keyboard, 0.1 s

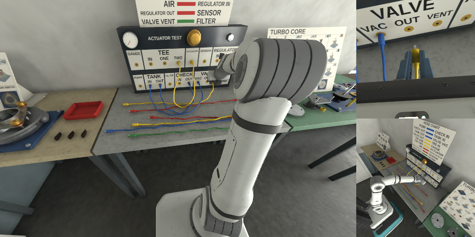R 216 350 699, -1 72 69, 100 0 2, 12. Base. Camera 1278, 0 69 72, 100 0 0

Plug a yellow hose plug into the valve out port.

> a1 f2 w9 q1 x12
